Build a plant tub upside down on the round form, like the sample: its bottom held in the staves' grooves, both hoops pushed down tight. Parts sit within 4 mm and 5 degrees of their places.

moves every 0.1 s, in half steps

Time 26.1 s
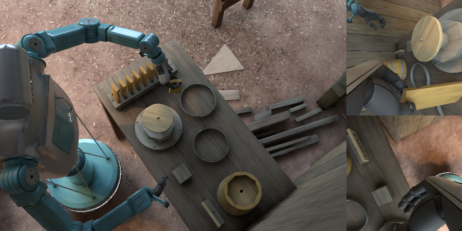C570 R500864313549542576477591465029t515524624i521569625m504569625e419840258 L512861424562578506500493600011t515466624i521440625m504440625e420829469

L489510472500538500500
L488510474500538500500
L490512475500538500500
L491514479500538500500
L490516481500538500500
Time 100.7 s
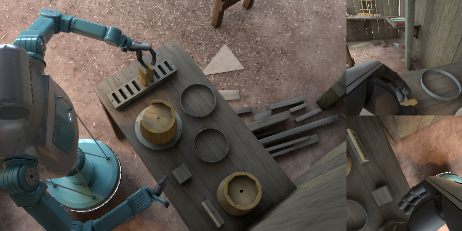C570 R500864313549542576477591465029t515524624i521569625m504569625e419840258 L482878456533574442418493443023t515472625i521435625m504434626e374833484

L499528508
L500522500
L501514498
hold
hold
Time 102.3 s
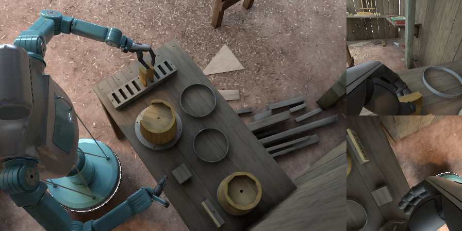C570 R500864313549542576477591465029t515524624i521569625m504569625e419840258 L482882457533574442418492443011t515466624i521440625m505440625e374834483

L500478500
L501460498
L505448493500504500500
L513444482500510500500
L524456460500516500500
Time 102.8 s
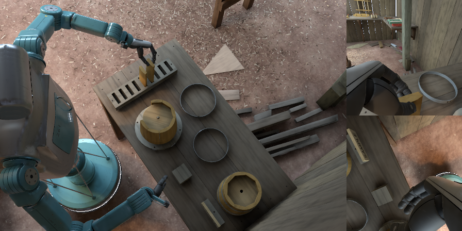C570 R500864313549542576477591465029t515524624i521569625m504569625e419840258 L484871454531574440415493447011t515466624i521440625m505441625e376830486

L531474435500524500500
L526488416500528500500
L510494407500530500500
L488496403500532500500
L468494404500532500500
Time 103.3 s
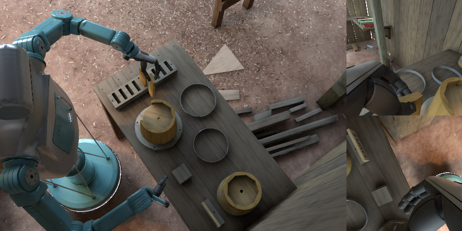C570 R500864313549542576476591465029t515524624i521569625m504569625e419840258 L485868430513574435404493472011t515466624i521440625m505441625e387834483

L457492406498530499500
L450492408498526499500
L449492410500524500500
L450492408500524500500
L459498411500524500500
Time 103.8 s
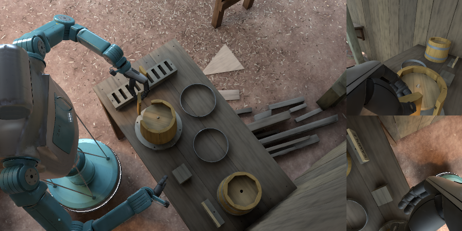C570 R500864313549542576477591465029t515524624i521569625m504569625e419840258 L472866408499574433400493493011t515466624i521440625m505441625e387838479

L472506421500524500500
L488518437499520502500
L504528463497514501500
L511530483
L511524494500502500500
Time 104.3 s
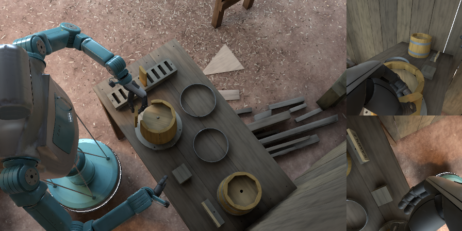C570 R500864313549542576477591465029t515524624i521569625m504569625e419840258 L469872393489574433401493509011t515466624i521440625m505441625e393843473

L507516498
hold
hold
hold
L506504500499500497500
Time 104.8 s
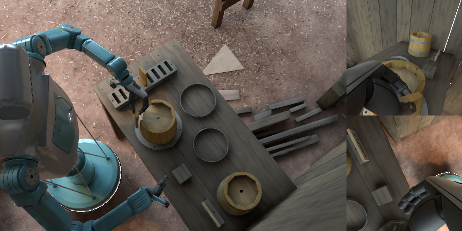C570 R500864313549542576477591465029t515524624i521569625m504569625e419840258 L470874393489574434401493509011t515466624i521440625m505441625e393844472

L511510500500502494500
L513516499499504491500
L513518499499504491500
L509520499499502491500
L504520500499500491500
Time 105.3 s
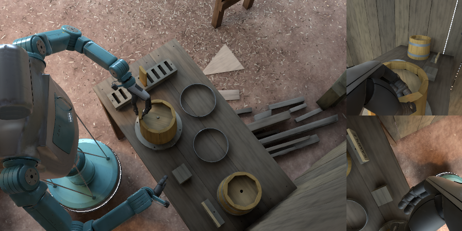C570 R500864313549542576477591465029t515524624i521569625m504569625e419840258 L473878393493574433401501512011t515466624i521440625m505441625e393845470

L500518500499500491500
L500512500
L504506500499500502500
L509502499500500506500
L511502500501500509500t500484495m499505498
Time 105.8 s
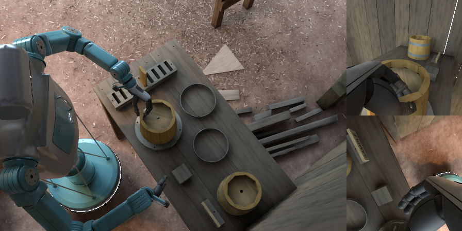C570 R500864313549542576477591465029t515524624i521569625m504569625e419840258 L474881393493574433401501512011t516466624i520440625m505441625e393846469

L509500499501500509500
L504500500
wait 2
Lt500492498i500505499m500503499
Lt500501500i500501500m500501500
Li500499500m500499500
Lt500501500i500498500m500498500
Lt500501500i500497500m500497500
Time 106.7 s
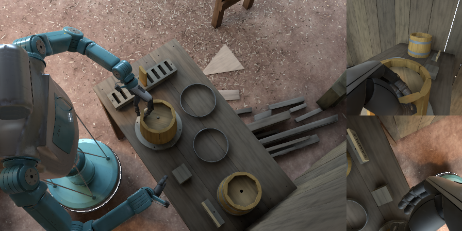C570 R500864313549542576477591465029t515524624i521569625m504569625e419840258 L475881393490574433401497512015t515468625i521438626m503439626e395846469

Lt500502500i500497500m500497500
Lt500504500i500497500m500496500
hold
Lt500502500m501498500
hold
hold
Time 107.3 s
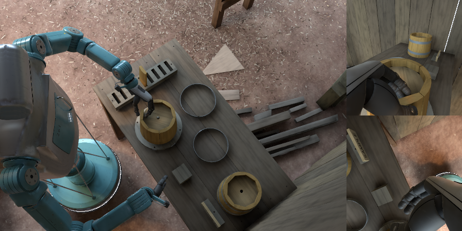C570 R500864313549542576477591465029t515524624i521569625m504569625e419840258 L475881393490574433401497512022t515472625i521435626m504435626e395846469

hold
L500496500
L500490500
L500478504500498500500
L500466511500494500500
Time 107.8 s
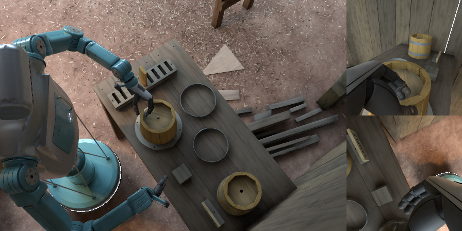C570 R500864313549542576477591465029t515524624i521569625m504569625e419840258 L475877393491574433401498510023t515472625i521435626m504434626e395845469

L499464530502486501500
L496474556501478503500e472478534
L495484580499472502500
L495496597499468502500
L495502603501464503500
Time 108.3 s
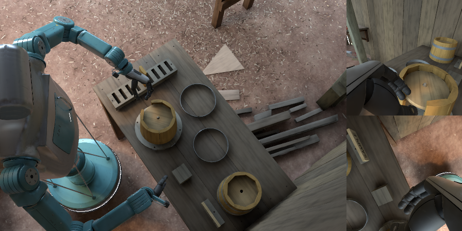C570 R500864313549542576477591465029t515524624i521569625m504569625e419841258 L475873413506574433401496486023t515472625i521435626m504434626e386839478

L494506605501464503500
L494506605499464502500
L494504605499464502500
L494504600499464502500
L493510596499466502500
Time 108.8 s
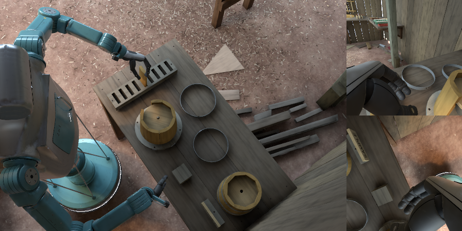C570 R500864313549542576477591465029t515524624i521569625m504569625e419840258 L474874441527574438411493454023t515472625i521435626m504434626e372832485

L493518579499472502500
L495528554499480502500
L496532526499488502500
L498532510
L501524503
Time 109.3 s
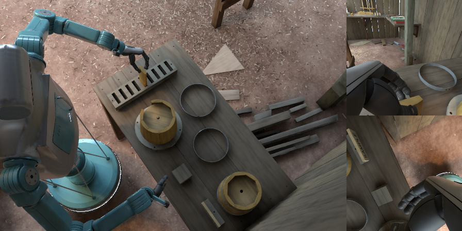C570 R500864313549542576477591465029t515524624i521569625m504569625e419841258 L474881451533574442418492443023t515472625i521435626m504434626e367833483

L502516501
L501508498
hold
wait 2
Lt500493500i501506500m500506500
hold
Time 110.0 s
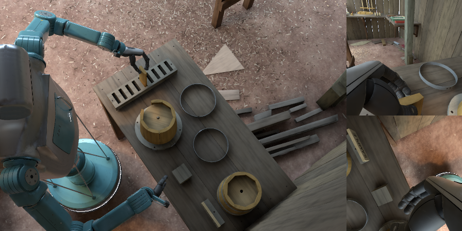C570 R500864313549542576477591465029t515524624i521569625m504569625e419840258 L474883451533574442418492443020t515471625i521436626m504436626e367835482

Lt500494500i500506500m500506500
Lt500499500i500502500
Lt501493498i499504499m500502499
Lt502486496i499508497m500504498
Lt502482494i499511496m500505497
hold
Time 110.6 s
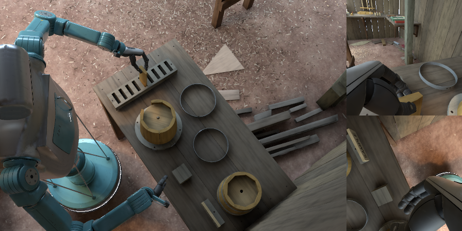C570 R500864313549542576477591465029t515524624i521569625m504569625e419841258 L474883451533574442418492443011t515466625i521441626m504440625e367835482

L500498500t502483494i500511496m500506497
L500492500
L500476500
L500458500
L501446498500504500500
